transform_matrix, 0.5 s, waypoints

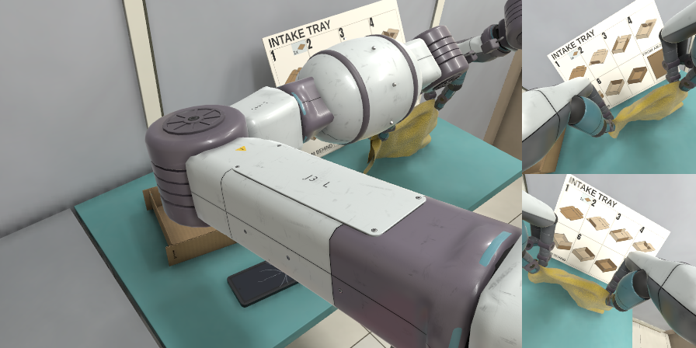R 605 -443 137, 2 12 -99, 99 -12 0, 0, tips 15 50 153, 25 65 155, 9 56 79. L 622 -269 131, -2 -10 -100, -99 10 1, 0, tips 21 -48 154, 24 -68 156, 9 -56 79. Base. Camera 164 459 710, 58 -50 -65, -66 -75 -1
right matrix: 0.122 0.992 0.019 0.605 0.986 -0.123 0.116 -0.443 0.117 0.004 -0.993 0.137; gripper: 0.000; thumb: 0.015 0.050 0.153; index: 0.025 0.065 0.155; middle: 0.009 0.056 0.079
left matrix: -0.099 -0.995 -0.019 0.622 -0.990 0.100 -0.098 -0.269 0.099 0.009 -0.995 0.131; gripper: 0.000; thumb: 0.021 -0.048 0.154; index: 0.024 -0.068 0.156; middle: 0.009 -0.056 0.079
base: 0.000 0.000 0.000

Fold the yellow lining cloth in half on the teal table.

right matrix: 0.120 0.971 0.208 0.552 0.987 -0.140 0.084 -0.439 0.111 0.195 -0.975 0.103; thumb: 0.022 0.061 0.150; index: 0.027 0.052 0.150; middle: 0.009 0.056 0.078
left matrix: -0.100 -0.995 -0.015 0.579 -0.990 0.101 -0.101 -0.266 0.102 0.005 -0.995 0.099; thumb: 0.023 -0.069 0.147; index: 0.027 -0.049 0.149
